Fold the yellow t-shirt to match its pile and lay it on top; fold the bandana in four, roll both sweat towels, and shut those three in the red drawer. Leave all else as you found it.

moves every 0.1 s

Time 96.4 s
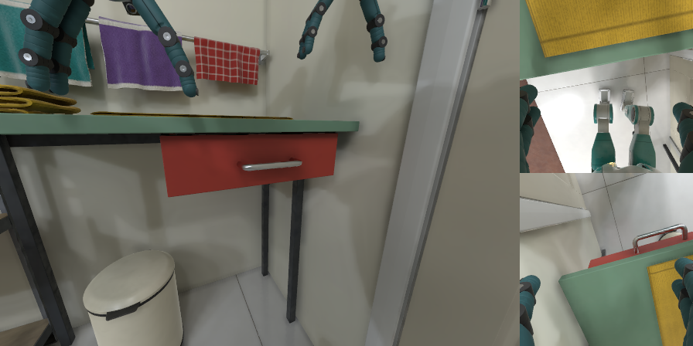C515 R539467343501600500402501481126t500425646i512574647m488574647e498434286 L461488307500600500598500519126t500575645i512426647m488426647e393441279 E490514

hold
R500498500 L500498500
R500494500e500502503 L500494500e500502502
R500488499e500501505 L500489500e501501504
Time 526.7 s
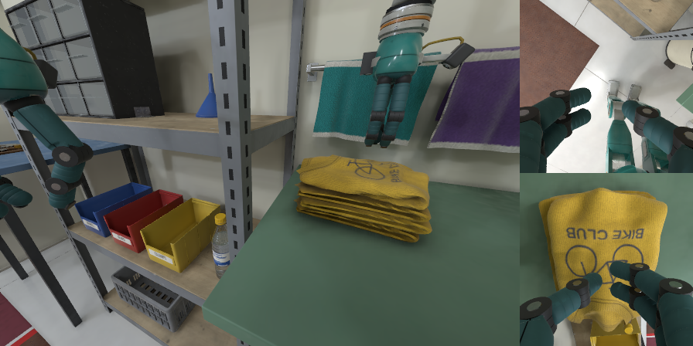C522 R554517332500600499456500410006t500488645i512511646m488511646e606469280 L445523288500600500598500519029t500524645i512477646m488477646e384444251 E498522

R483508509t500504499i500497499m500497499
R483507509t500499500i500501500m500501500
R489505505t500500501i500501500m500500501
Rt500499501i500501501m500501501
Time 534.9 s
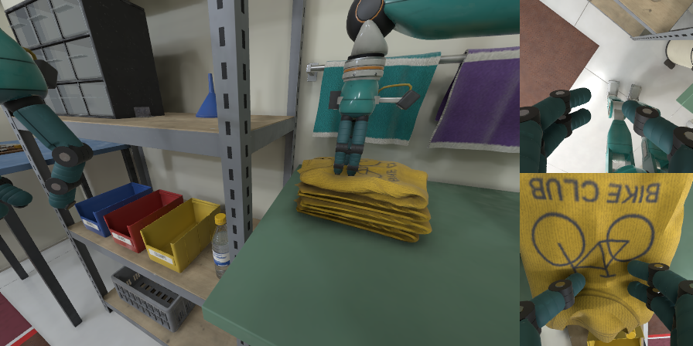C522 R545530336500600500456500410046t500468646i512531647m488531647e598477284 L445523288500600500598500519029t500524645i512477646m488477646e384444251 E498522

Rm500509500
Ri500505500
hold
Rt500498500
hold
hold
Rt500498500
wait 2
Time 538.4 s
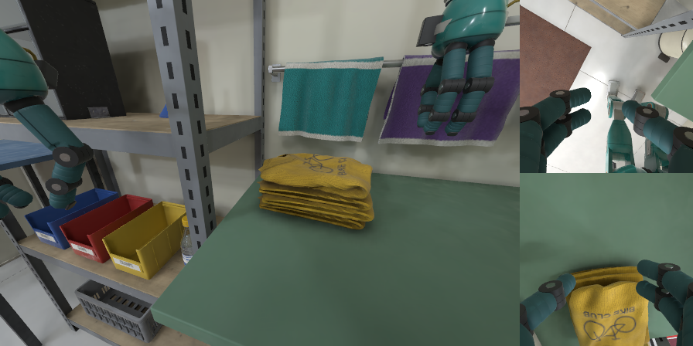C523 R569508323500600500456500410060t500461646i512538647m488537647e619466270 L445523288500600500598500519029t500524645i512477646m488477646e384444251 E498522

B487475431
B487476432
B488478437
B490481446
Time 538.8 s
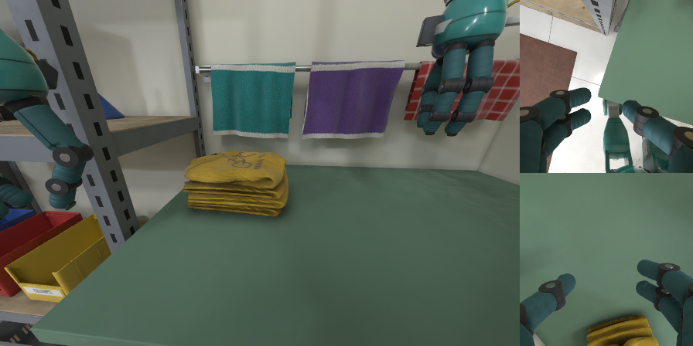C522 R569508323500600500456500410060t500461646i512538647m488537647e618466270 L445523288500600500598500519029t500524645i512477646m488477646e384444251 E498522

B492485457
B495490472
B498496488
hold
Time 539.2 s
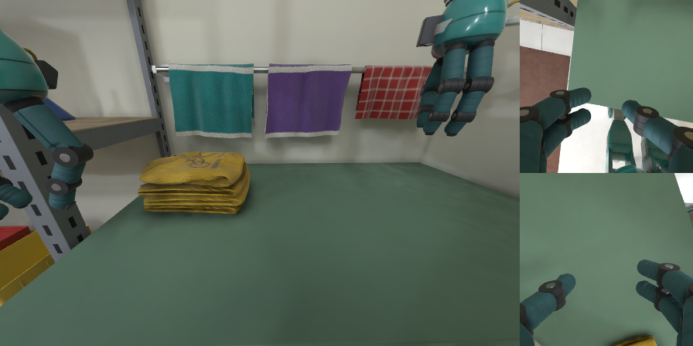C522 R569508323500600500456500410060t500461646i512538647m488537647e618466270 L445523288499600500598501519029t500524645i512477646m488477646e384444251 E498522

hold
R496500503503506502500t500502500i500499500m500499500 B500500499
R495500505507513505500t500507499i500495499m500495499
R495500506508515505500t500503500i500498500m500498500
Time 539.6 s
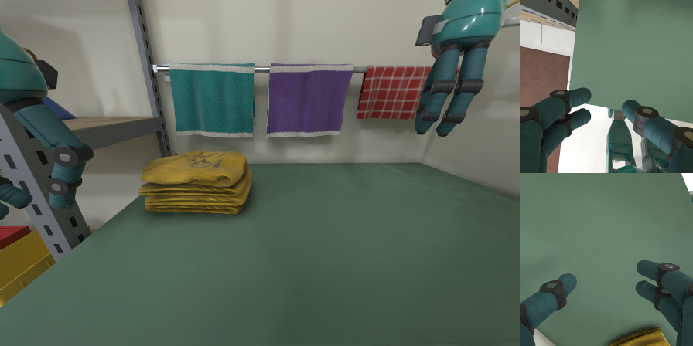C522 R568508325497600505447502415056t500463645i512536646m488536647e620466269 L445523288500600500598500519029t500524645i512477646m488477646e384444251 E498522

R493500507508515505500t500508499i500493499m500493499
R492500507508515505500t500499500i500499500m500500501
R493500507508515505500m500501500
R494501506508515505500
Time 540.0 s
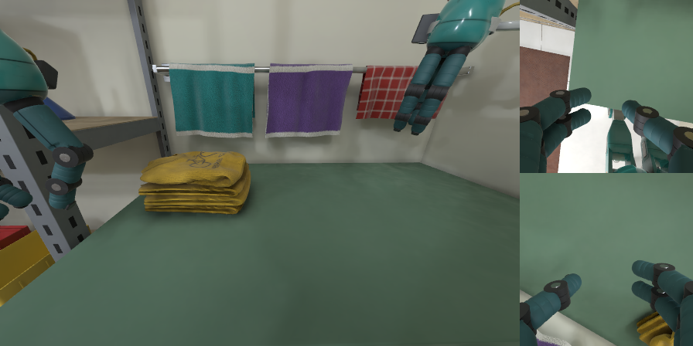C522 R565508328492598518429507430050t500466645i512533646m488533647e622467267 L445523288500600500598500519029t500524645i512477646m488477646e384444251 E498522

R494501506508515505500
R494500507508514505500
R494500507508514505500
R495500507508515505500
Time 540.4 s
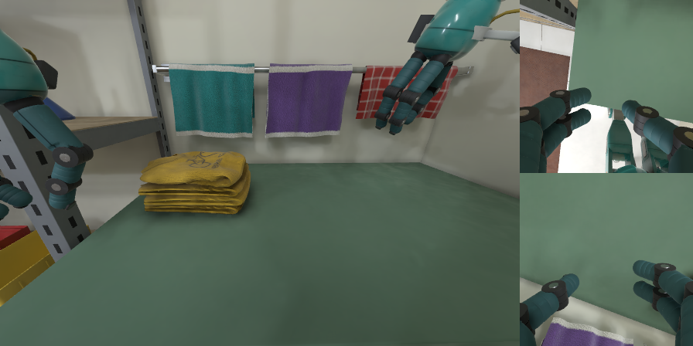C522 R562508331491594531415509448052t500465645i512533646m488534646e623468266 L445523288500600500598500519029t500524645i512477646m488477646e384444251 E498522

R495500507508515505500
R495501506508515505500
R496501506508514506500
R497500506508514505500
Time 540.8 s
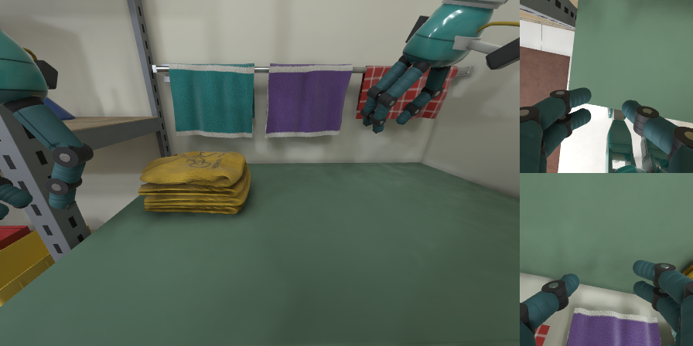C522 R560508334492589544405506470052t500465645i512533646m488534646e624470265 L445523288500600500598500519029t500524645i512477646m488477646e384444251 E498522

R497500507508515505500
R497501507508515505500
R498501506508514506500e500502500
R500500505508512509500
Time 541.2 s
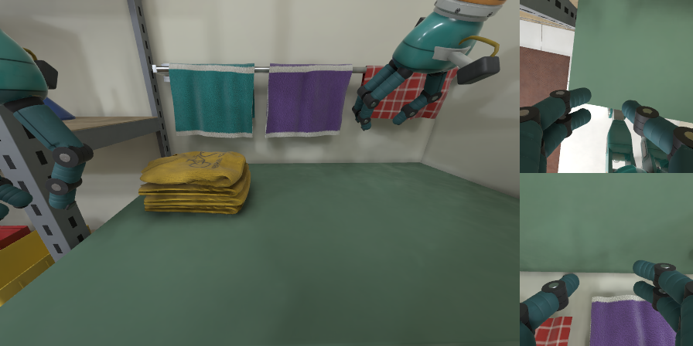C522 R559508338496583556400501492052t500465645i512533646m488534646e623472265 L445523288500600500598500519029t500524645i512477646m488477646e384444251 E498522

R501499504508509512500
R501501504507508513500
R501501504508507513500
R500500504508507514500
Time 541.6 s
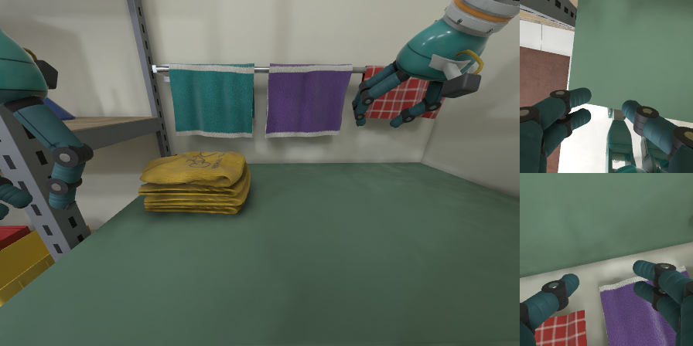C522 R559508340489574566402482505052t500465645i512534646m488534646e627475261 L445523288500600500598500519029t500524645i512477646m488477646e384444251 E498522

R500500504508507514500
R500499504508507514500
R501500504508507514500
R501500504508507514500
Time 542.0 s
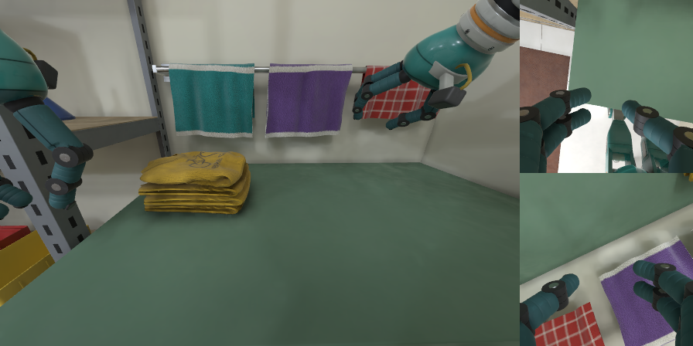C522 R559508342483563576409461512052t500465645i512534646m488534646e631479256 L445523288500600500598500519029t500524645i512477646m488477646e384444251 E498522

R500500504508507514500
R500499504509507514500
R500499504509507514500
R500499504508507514500
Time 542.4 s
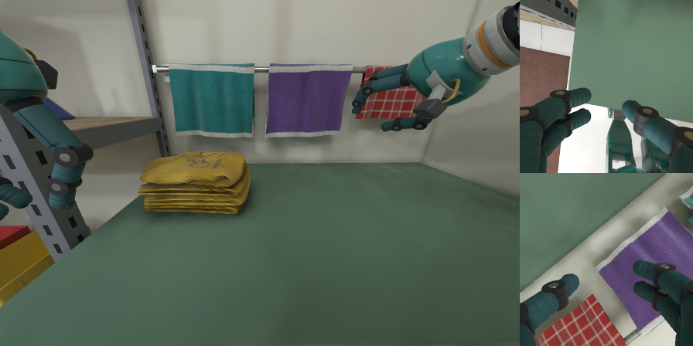C522 R559507344479549585421441515052t500465645i512534646m488534646e632486252 L445523288500600500598500519029t500524645i512477646m488477646e384444251 E498522

R500499505508507514500
R500499505508507514500
R500499505508508514500
R500499505509508514500
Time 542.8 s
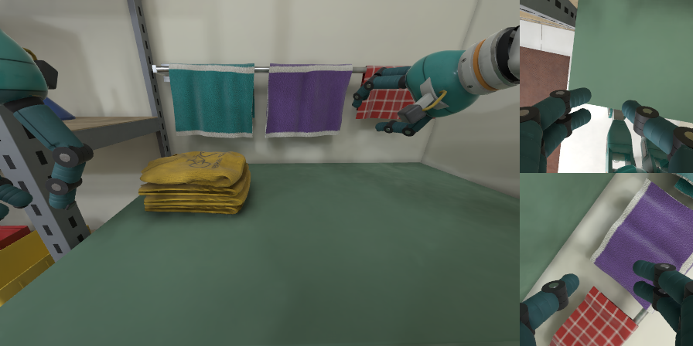C522 R559507346480534592437424515052t500465645i512534646m488534646e631497250 L445523288500600500598500519029t500524645i512477646m488477646e384444251 E498522

R500499505509507514500
R501499504508507514500e489529495
R501498504508508513500
R500498505509508513500
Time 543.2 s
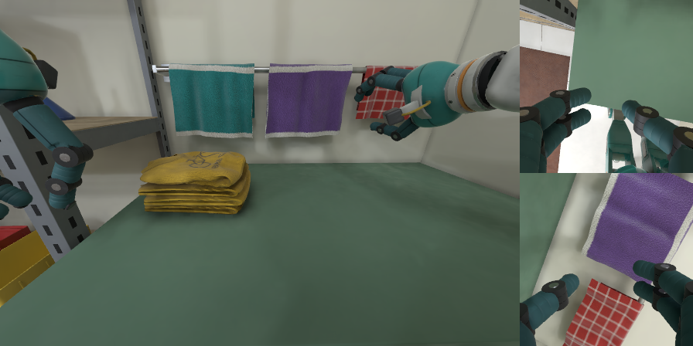C522 R560506348485519597456411511052t500465645i512534646m488534646e626511247 L445523288500600500598500519029t500524645i512477646m488477646e384444251 E498522

R500499506509507514500
R500498505508507514500
R501498505508507514500
R501498505508508514500
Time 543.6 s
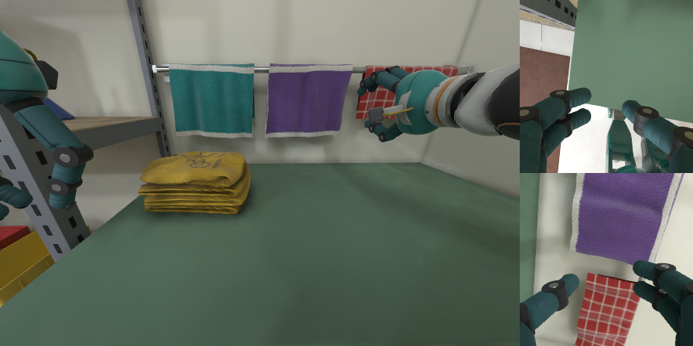C522 R560505351493505600477403503052t500465645i512534646m488534646e617525245 L445523288500600500598500519029t500524645i512477646m488477646e384444251 E498522

R500499505508508514500
R500498505509508514500
R500498504508507513500e473522498
R501499503505504508500e484511499
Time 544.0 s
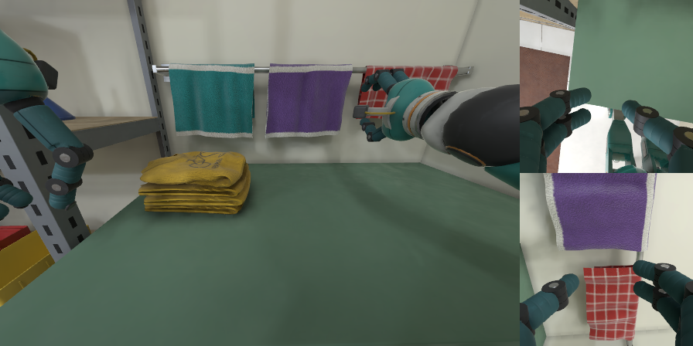C522 R560504353505493600497400493052t500465645i512534646m488534646e604537244 L445523288500600500598500519029t500524645i512477646m488477646e384444251 E498522

hold
hold
hold
R499500500
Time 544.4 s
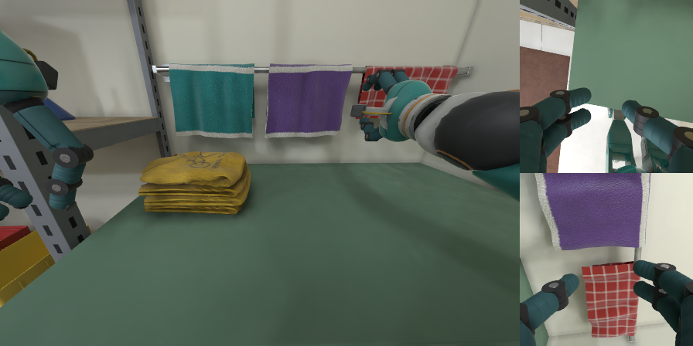C522 R561504353506492599499400492052t500465645i512534646m488534646e603538244 L445523288500600500598500519029t500524645i512477646m488477646e384444251 E498522

hold
Re493506498
Re480515493
Re470520490
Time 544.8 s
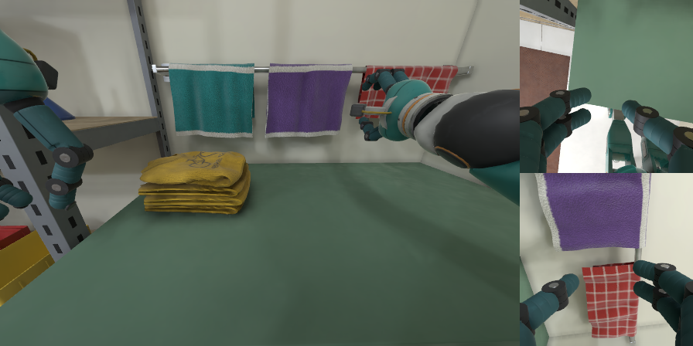C522 R560504353506492599499400492052t500465645i512534646m488534646e599541242 L445523288500600500598500519029t500524645i512477646m488477646e384444251 E498522

Re466520490
R501500500e465518490
Re465515491
Re464512493
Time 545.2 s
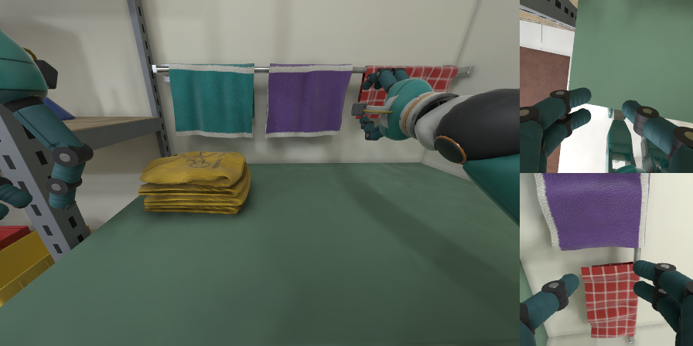C522 R560504353506492600499400492052t500465645i512534646m488534646e584548238 L445523288500600500598500519029t500524645i512477646m488477646e384444251 E498522

Re464510493
Re464508494
Re471505496
R501500500
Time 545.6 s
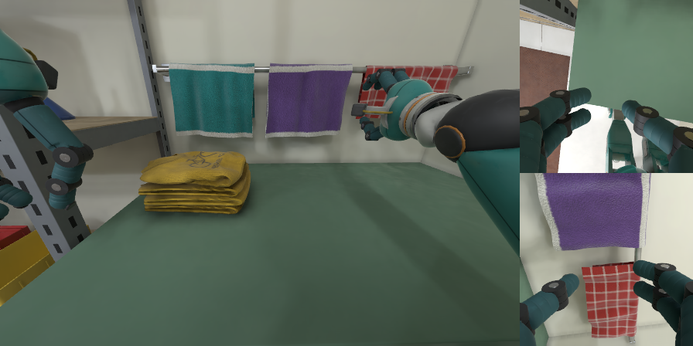C522 R560504353506492600499400492052t500465645i512534646m488534646e570551235 L445523288500600500598500519029t500524645i512477646m488477646e384444251 E498522

hold
hold
hold
hold
B501498499
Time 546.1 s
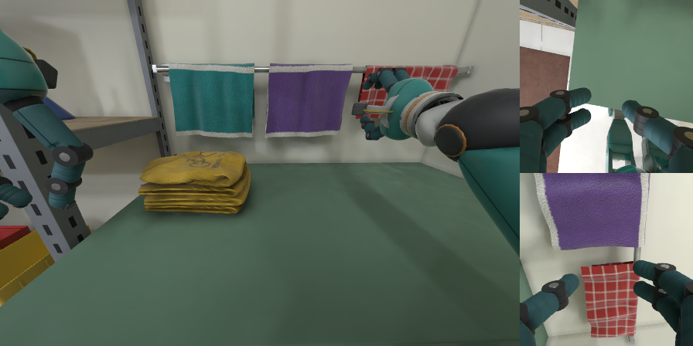C522 R560504353506492599499400492052t500465645i512534646m488534646e569551235 L445523288500600500598500519029t500524645i512477646m488477646e384444251 E498522

B502493496
B505487492
B508481487
B510475484
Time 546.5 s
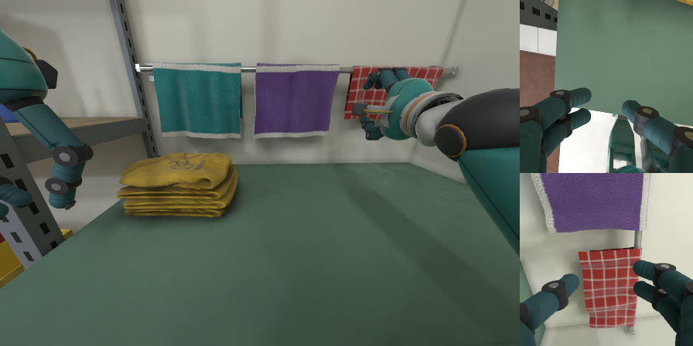C522 R560504353506492599499400492052t500465645i512534646m488534646e568552235 L445523288500600500598500519029t500524645i512477646m488477646e383444250 E498522

B511471481
B512468479
B513466478
B513465477
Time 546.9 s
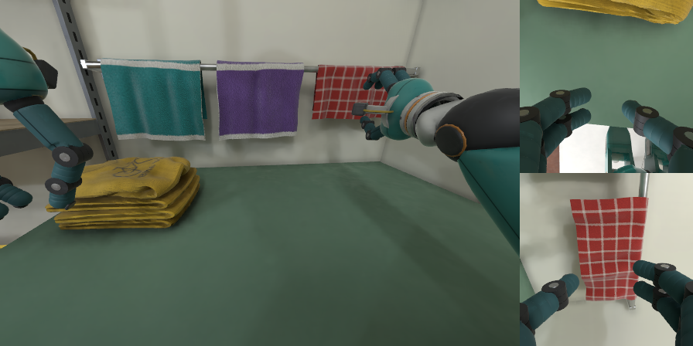C522 R560504353506492599500400492052t500465645i512534646m488534646e567552235 L445523288500600500598500519029t500524645i512477646m488477646e382444249 E498522

B513466478
B512468479
B511471481
B510475483
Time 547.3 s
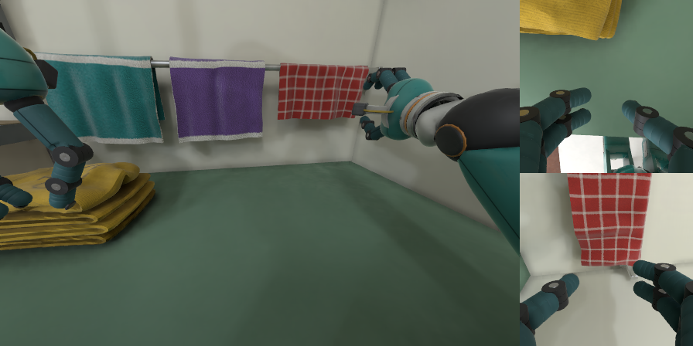C522 R560504353506492600500400492052t500465645i512534646m488534646e568551235 L445523288500600500598500519029t500524645i512477646m488477646e382444250 E498522

B508481487
B505487491
B503493496
hold
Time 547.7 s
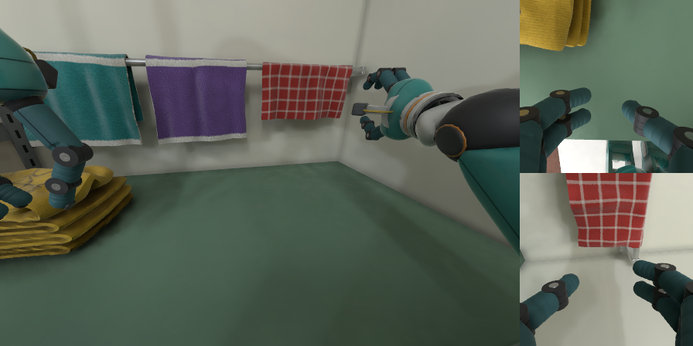C522 R560504353506492600500400492052t500465645i512534646m488534646e569551235 L445523288500600500598500519029t500524645i512477646m488477646e384444251 E498522

hold
hold
hold
hold
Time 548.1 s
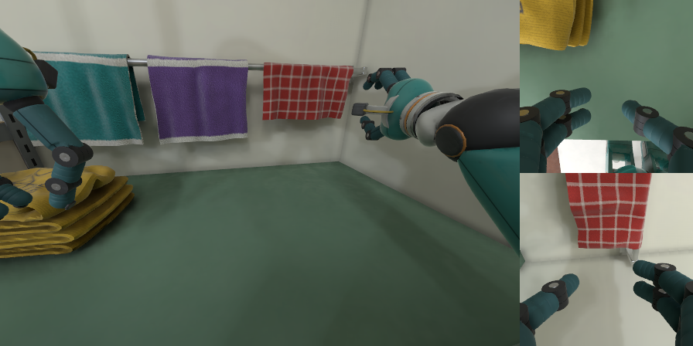C522 R560504353506492599499400492052t500465645i512534646m488534646e569551235 L445523288500600500598500519029t500524645i512477646m488477646e384444251 E498522

E498499
E484490
E464476
E450467
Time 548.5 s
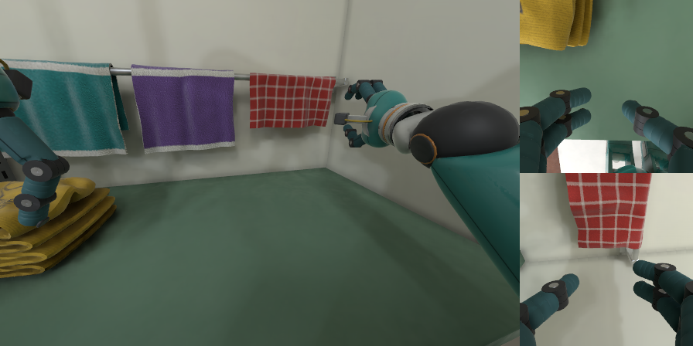C519 R549505357497492600500400492052t500465645i512534646m488534646e568553241 L440524283500600500596500528029t500524645i512477646m488477646e383445241 E493519

E456471
hold
hold
hold
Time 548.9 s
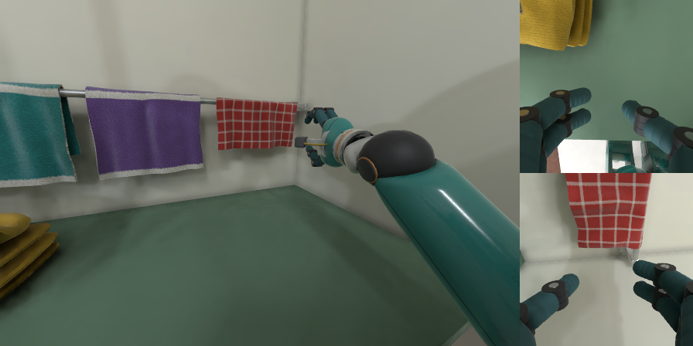C515 R533507362485492598501400492052t500465645i512534646m488534646e566555249 L434526275500600500592500539029t500524645i512477646m488477646e382447226 E486514

hold
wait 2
R499500502501500500500t500499500i500502500m500501500
R497503509504500501500t500495500i500505500m500505500
R494505518508500501500
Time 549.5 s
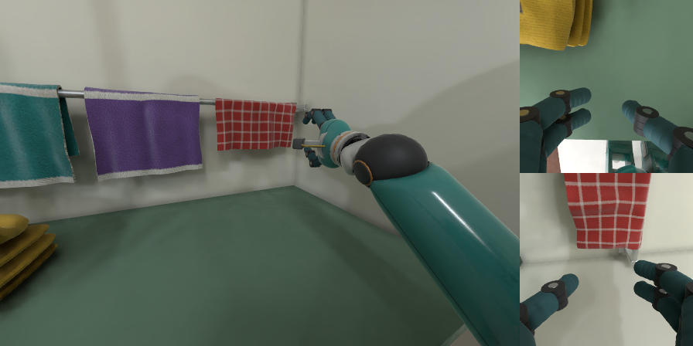C515 R532507364485489598502401489055t500463645i512535646m488536646e565555249 L434526274500600500592500539029t500524645i512477646m488477646e382447225 E486514

R492506522511500501500m500503500
R492506522511500502500
R493507521511501502500
R493507521511501501500
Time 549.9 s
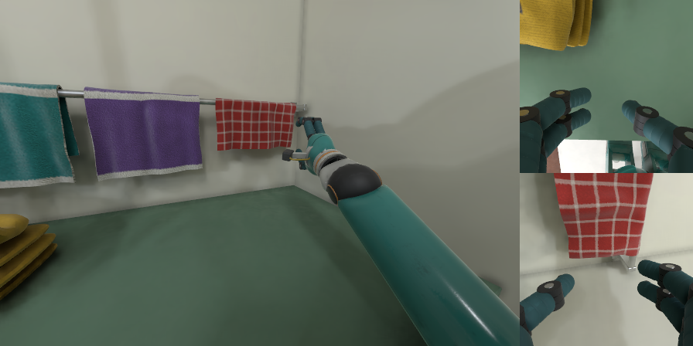C515 R529510373486473595504404473062t500460645i512538646m488539646e555553251 L434526274500600500592500539029t500524645i512477646m488477646e382447225 E486514

R492507522510500501500
R492507522510500501500
R492507522510500501500
R492507520510500501500
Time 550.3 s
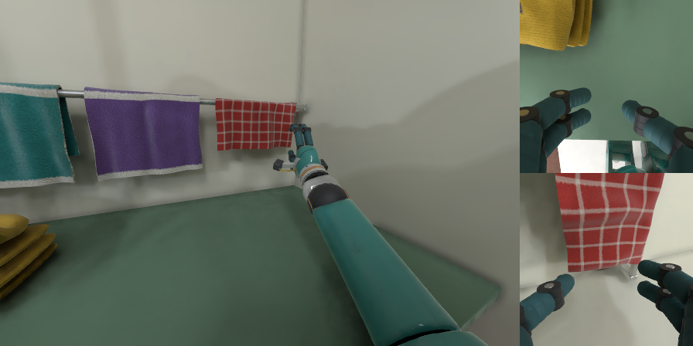C515 R525513383486458590506409459062t500460645i512538646m488539646e541547257 L434526274500600500592500539029t500524645i512477646m488477646e382447225 E486514

R495504512506500501500
hold
R500499500
hold
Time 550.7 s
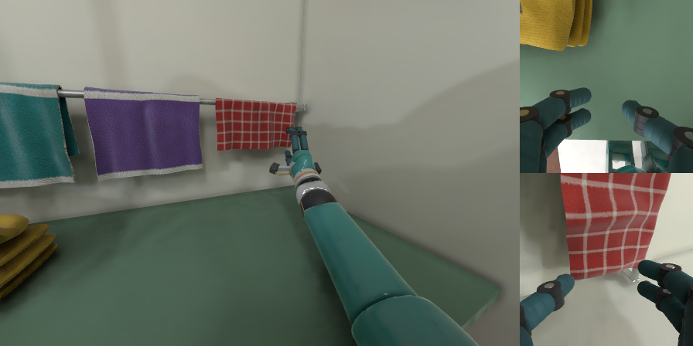C515 R524513386486453587507412454062t500460645i512538646m488539646e538543260 L434526274500600500592500539029t500524645i512477646m488477646e382447225 E486514

hold
L502501502500500499500
L508502506501501497500
L516504512503503493500
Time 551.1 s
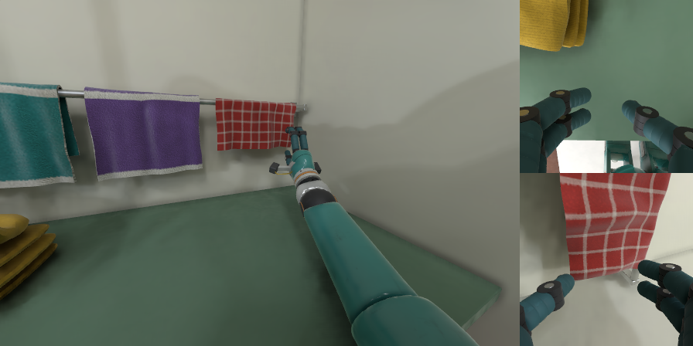C515 R524513386486453587507412454062t500460645i512538646m488539646e538543260 L435527276502600501592498539029t500524645i512477646m488477646e382448226 E486514

L525505518505504490500
L533506524507504486500e505508514
L540506529509505483500e506510516
L547503533510505480500e506514518
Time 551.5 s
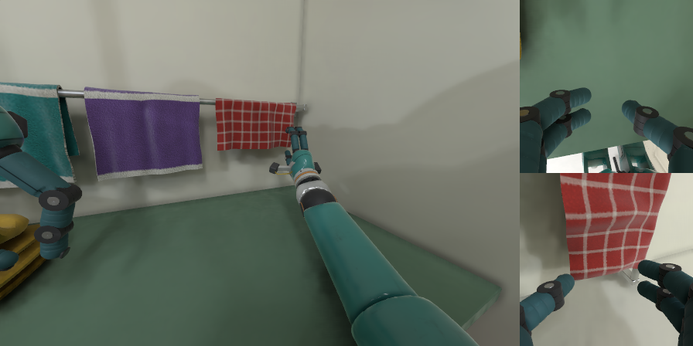C515 R524513386486453587507412454062t500460645i512538646m488539646e538543260 L449529286521597510592477531029t500524645i512477646m488477646e384451232 E486514

L553500536512505478500e507518520
L556497538514505476500e508521521
L557492540516503474500e509523520
L555487540516501473500e510525519
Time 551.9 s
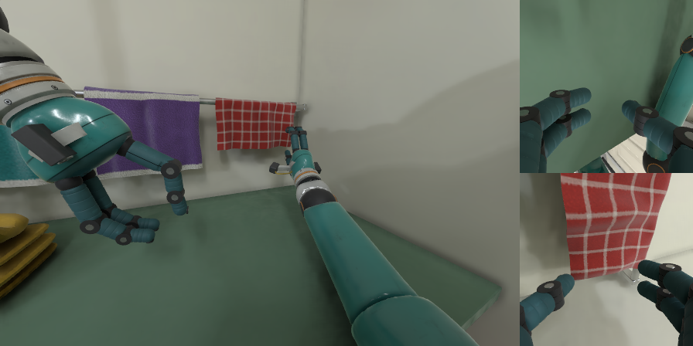C515 R524513386486453587507412454062t500460645i512538646m488539646e538543260 L474527303553581525579442517029t500524645i512477646m488477646e388460242 E486514

L551482540517500473500e511527518
L545479539517498474500e511528517
L538477536517496475500e512529515
L530476534517494477500e512528512
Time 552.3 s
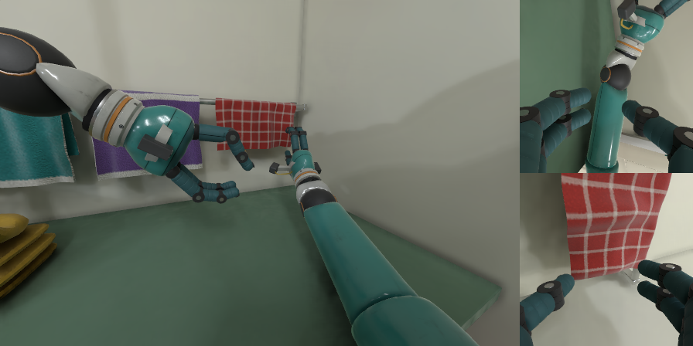C515 R524513386486453587507411454062t500460645i512538646m488539646e538543260 L494518321577547543552415500029t500524645i512477646m488477646e393472250 E486514

L522476531515493479500e512526510
L515480527513493481500e511524509
L509483523511493484500e509520507
L504485519509493487500e508516505
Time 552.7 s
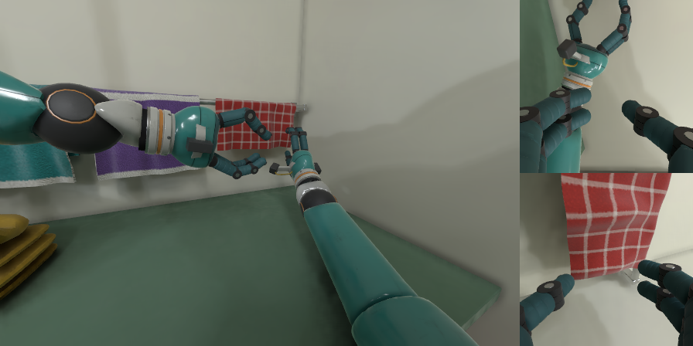C515 R524514386486453587507412454062t500460645i512538646m488539646e538543260 L502508333581515557528405486029t500524645i512477646m488477646e398482254 E486514

L502489514507494490500e506512504
L501494508504496494500e504509502
L500498504502498497500e502505501
Le501500500
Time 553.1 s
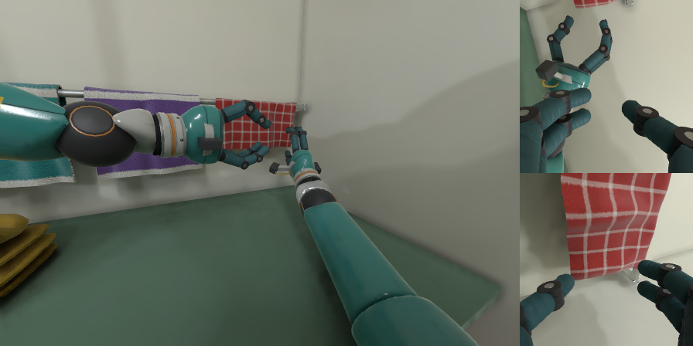C515 R524513386486453587507412454062t500460645i512538646m488539646e538543260 L502504338578503563519404480029t500524645i512477646m488477646e400486255 E486514

L500501500
hold
hold
hold
L496501505501495496500t500504500i500496500m500496500
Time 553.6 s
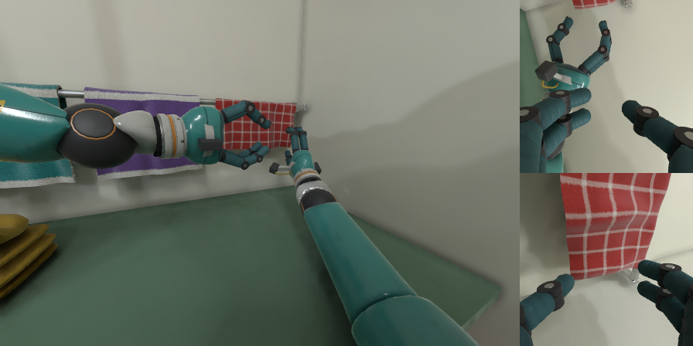C515 R524513386486453587507412454062t500460645i512538646m488539646e538543260 L502504338577502563518404480030t500524645i512477646m488477646e400486255 E486514

L492502510501491493500t500512500i500488500m500488500
L491503512501490492500t500515500i500484500m500484500
L490503512501489492500i500488500m500488500
L490503512501489492500t500506500
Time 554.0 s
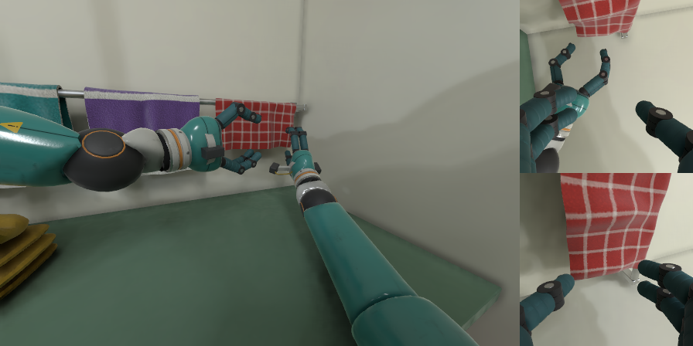C515 R524513386486453587507412454062t500460645i512538646m488539646e538543260 L497505343566492575510402481059t500538645i512463646m488463646e402488256 E486514

L491502511502489492500
L491503511502489491500
L491504511501489491500
L492503510501489492500
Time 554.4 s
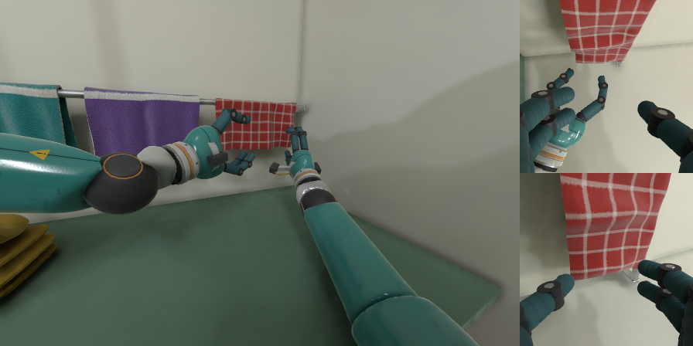C515 R524513386486453587507412454062t500460645i512538646m488539646e538543260 L493507349551482584501402479061t500540645i512461646m488461646e405495257 E486514

L492503510501489492500
L492503510501490492500
L492504510502490492500
L491504510503489494500
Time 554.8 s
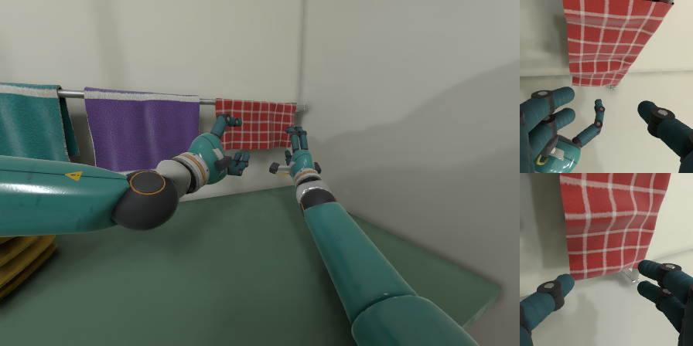C515 R524513386486453587507412454062t500460645i512538646m488539646e538543260 L489508353535475590493403476061t500540645i512461646m488461646e410502258 E486514

L490505510504488496500
L490504511505488498500
L491506511506488499500
L491505511506487499500
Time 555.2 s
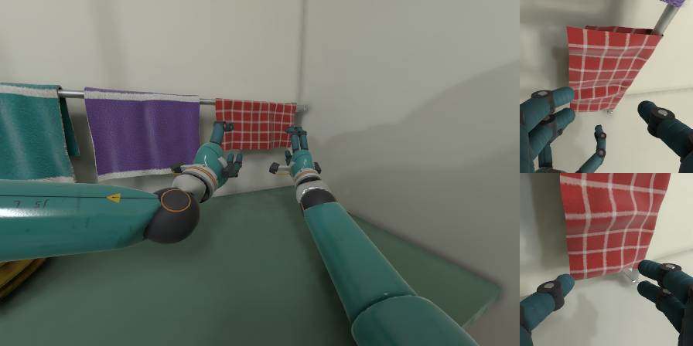C515 R524513386486453587507412454062t500460645i512538646m488539646e538543260 L484510358518466592495406467061t500540645i512461646m488461646e417508259 E486514

L491506511505487499500
L490506511505488499500
L491506510506488499500
L491507509506488499500
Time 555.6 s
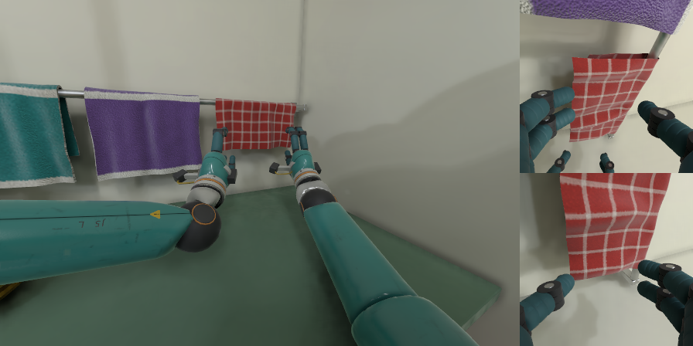C515 R524513386486453587507412454062t500460645i512538646m488539646e538543260 L480512362500458591501409458061t500540645i512461646m488461646e426514260 E486514

L492507508505489499500
L495504505503493499500
hold
L500500500500499500500
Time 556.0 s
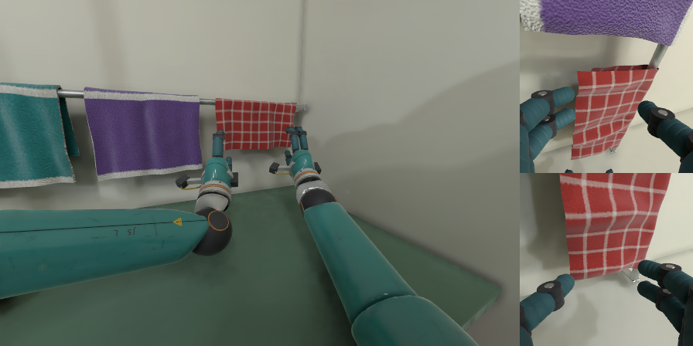C515 R524513386486453587507412454062t500460645i512538646m488539646e538543260 L477513364492454589504411455061t500540645i512461646m488461646e433516261 E486514

hold
R500501501
R500502505 L500500504
R500503510 L499500509500499500500
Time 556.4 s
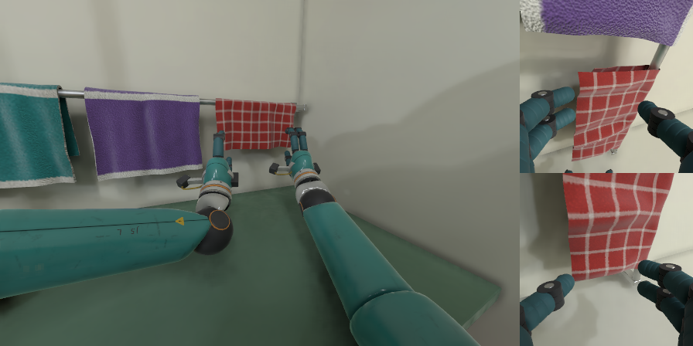C514 R524514387486453587507412454062t500460645i512538646m488539646e538543261 L477513365492454589504411455061t500540645i512461646m488461646e434516261 E486514

R500503513500499500500 L499499511501498500500
R500503514 L499499511
R500502514 L499499512500499500500
R499501513500499500500 L500500512500498500500
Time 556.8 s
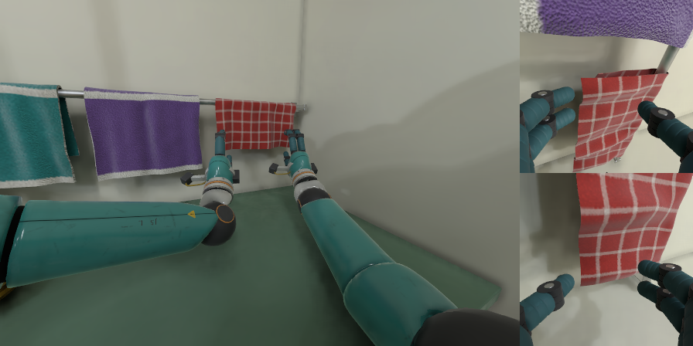C515 R523515393485453587508412454062t500460645i512538646m488539646e539539267 L477512371490453588505412454061t500540645i512461646m488461646e439515263 E486514

R498500513 L500500513
R499501514 L500500513500500500500
R498500513 L499499513
R498499512 L499500512
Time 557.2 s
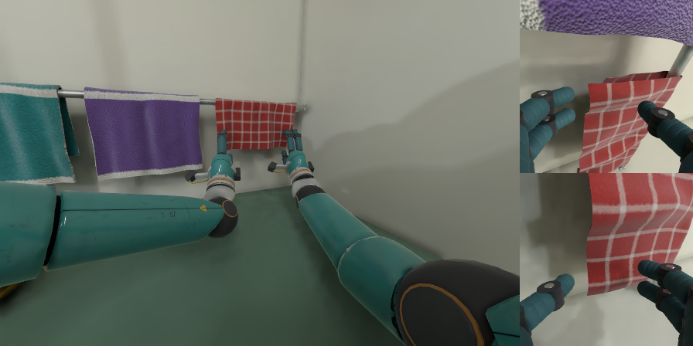C515 R523515399485453587508412454062t500460645i512538646m488539646e540535273 L476512376489453588506412453061t500540645i512461646m488461646e447513265 E486514

L500500507
R500500502
hold
L499500500
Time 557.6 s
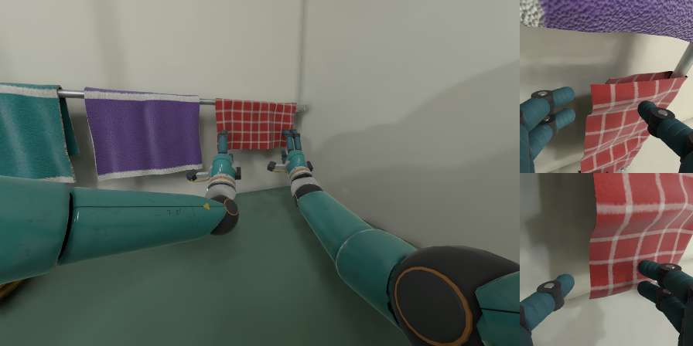C515 R523515400485453587508412454062t500460645i512538646m488539646e540533275 L476512377489453588506412453061t500540645i512461646m488461646e449512265 E486514

hold
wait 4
Rt500505500i500495500m500495500 Lt500495500i500505500m500505500
L500500499
R500499500t500505500m500495500 Lt500495500i500505500m500505500
